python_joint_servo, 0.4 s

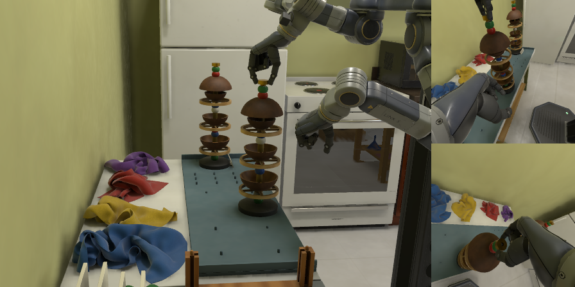R joints -7 107 -95 80 75 -106 117, 471 56 403, 0 0 -100, 83 -56 0, 15, tips 13 26 124, 15 68 125, 6 44 65, -9 39 58, -21 40 52. L joints 85 38 -72 108 81 -96 -22, 354 217 253, -29 -31 -91, -72 70 0, 19, tips 15 -23 125, 16 -71 125, 6 -43 74, -10 -40 66, -22 -39 60. Torso joints 735. Base. Camera 747 1347 601, -11 -95 -28, -99 11 1
right.servo_j([-0.124, 1.874, -1.655, 1.405, 1.312, -1.858, 2.035])
right.gripper.move(0.015)
right.move_thumb(0.013, 0.026, 0.124)
right.move_index(0.015, 0.068, 0.125)
right.move_middle(0.006, 0.044, 0.065)
right.move_ring(-0.009, 0.039, 0.058)
right.move_little(-0.021, 0.040, 0.052)
left.servo_j([1.488, 0.658, -1.256, 1.885, 1.418, -1.679, -0.387])
left.gripper.move(0.019)
left.move_thumb(0.015, -0.023, 0.125)
left.move_index(0.016, -0.071, 0.125)
left.move_middle(0.006, -0.043, 0.074)
left.move_ring(-0.010, -0.040, 0.066)
left.move_little(-0.022, -0.039, 0.060)
torso.move(0.735)
base.move(0.000, 0.000, 0.000)

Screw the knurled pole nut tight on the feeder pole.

right.servo_j([0.174, 1.865, -1.559, 1.688, 1.227, -1.421, 1.411])
right.gripper.move(0.019)
right.move_thumb(0.014, 0.023, 0.124)
right.move_index(0.015, 0.071, 0.125)
right.move_middle(0.006, 0.043, 0.071)
right.move_ring(-0.010, 0.040, 0.061)
right.move_little(-0.021, 0.038, 0.056)
left.servo_j([1.491, 0.655, -1.259, 1.884, 1.416, -1.679, -0.390])
left.move_index(0.015, -0.071, 0.125)
left.move_little(-0.021, -0.039, 0.060)
torso.move(0.736)
